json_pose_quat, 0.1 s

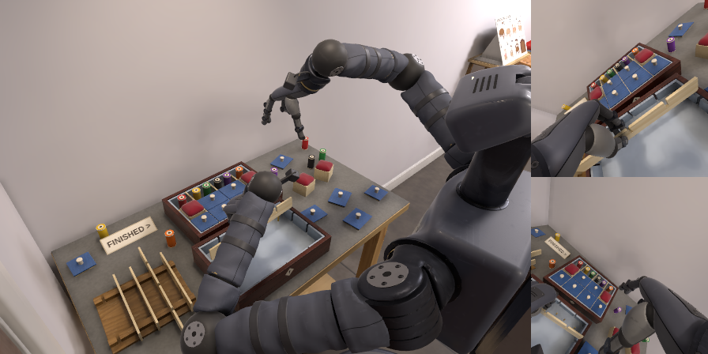R 509 -12 348, 0 0 -100, 100 0 0, 96, tips 15 -12 123, 23 106 124, 6 106 125, -10 40 66, -21 39 60. L 493 135 109, -7 -2 -100, -99 11 7, 1, tips 15 -39 124, 23 -55 125, 6 -54 125, -10 -43 55, -22 -42 51. Base. Camera 11 584 776, 55 -58 -60, -73 -69 0
{"right": {"position": [0.509, -0.012, 0.348], "rotation": [0.000, -0.708, -0.707, 0.000], "gripper": 0.096, "thumb": [0.015, -0.012, 0.123], "index": [0.023, 0.106, 0.124], "middle": [0.006, 0.106, 0.125], "ring": [-0.010, 0.040, 0.066], "little": [-0.021, 0.039, 0.060]}, "left": {"position": [0.493, 0.135, 0.109], "rotation": [0.032, 0.668, -0.743, -0.018], "gripper": 0.001, "thumb": [0.015, -0.039, 0.124], "index": [0.023, -0.055, 0.125], "middle": [0.006, -0.054, 0.125], "ring": [-0.010, -0.043, 0.055], "little": [-0.022, -0.042, 0.051]}, "base": [0.000, 0.000, 0.000]}

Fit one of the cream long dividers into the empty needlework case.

{"right": {"position": [0.508, -0.011, 0.348], "ring": [-0.009, 0.040, 0.066], "little": [-0.021, 0.038, 0.060]}, "left": {"position": [0.493, 0.133, 0.108], "rotation": [0.032, 0.665, -0.746, -0.015], "gripper": 0.000, "thumb": [0.016, -0.051, 0.120], "index": [0.022, -0.048, 0.123], "middle": [0.006, -0.048, 0.123], "ring": [-0.010, -0.043, 0.056]}}
